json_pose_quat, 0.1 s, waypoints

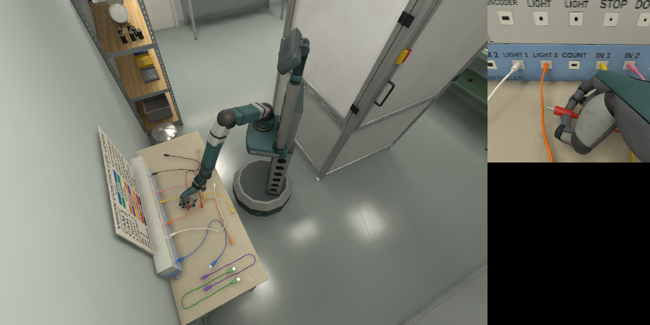R 424 575 23, -13 64 -76, 96 26 5, 1, tips 19 34 106, 19 57 108, 6 44 64. Base. Camera 32 1003 1283, 8 -53 -84, -99 -16 1
{"arm": {"position": [0.424, 0.575, 0.023], "rotation": [0.262, -0.563, -0.749, -0.232], "gripper": 0.001, "thumb": [0.019, 0.034, 0.106], "index": [0.019, 0.057, 0.108], "middle": [0.006, 0.044, 0.064]}, "base": [0.000, 0.000, 0.000]}

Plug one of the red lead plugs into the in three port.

{"arm": {"position": [0.402, 0.589, 0.064], "rotation": [0.263, -0.564, -0.748, -0.229], "thumb": [0.019, 0.038, 0.104], "index": [0.020, 0.052, 0.106], "middle": [0.006, 0.045, 0.063]}, "base": [-0.001, 0.000, 0.001]}
